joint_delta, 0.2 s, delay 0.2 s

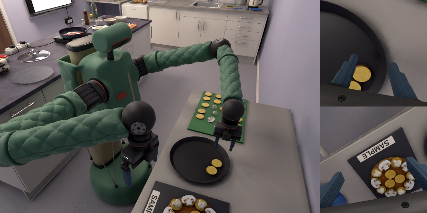R joints 136 71 -113 108 -70 105 -139, 643 -491 223, 0 0 -100, 8 100 0, 110. L joints 112 16 -107 88 112 -81 -8, 798 -92 66, 0 0 -100, 97 25 0, 54. Torso joints 484. Camera 920 -825 775, -44 69 -58, 84 54 1

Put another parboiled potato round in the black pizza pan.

R500501500499500500499500 L507595488556484494443500
